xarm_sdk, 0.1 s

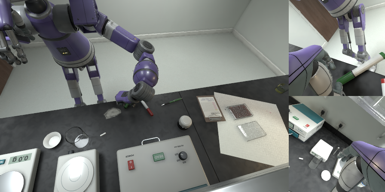R 355 26 384, 0 0 -100, 100 0 0, 96, tips 15 -12 123, 21 106 124, 4 106 125, -13 107 122. L 404 308 32, 0 0 -100, 59 81 0, 20, tips 17 -22 106, 17 -72 108, 7 -43 75, -10 -40 66. Camera 780 295 654, -54 17 -82, 22 97 5
right.set_servo_cartesian([354.7, 25.8, 384.0, 179.9, 0.0, 90.0])
right.set_gripper_position(850)
right.move_thumb(14.9, -12.0, 123.1)
right.move_index(21.1, 105.6, 124.2)
right.move_middle(3.9, 106.3, 125.3)
right.move_ring(-12.6, 106.7, 121.6)
left.set_servo_cartesian([403.6, 308.4, 32.4, 179.9, -0.1, 144.1])
left.set_gripper_position(179)
left.move_thumb(17.0, -22.4, 106.2)
left.move_index(16.6, -71.9, 107.9)
left.move_middle(6.5, -43.2, 74.6)
left.move_ring(-9.7, -40.2, 66.1)

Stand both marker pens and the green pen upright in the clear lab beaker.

right.set_servo_cartesian([354.6, 25.8, 384.2, 179.9, 0.1, 90.0])
left.set_servo_cartesian([403.8, 307.4, 17.4, 179.9, -0.1, 144.1])
left.set_gripper_position(184)
left.move_thumb(16.9, -22.3, 106.1)
left.move_index(16.4, -71.9, 107.9)
left.move_middle(6.5, -43.2, 74.7)
left.move_ring(-9.7, -40.1, 66.5)
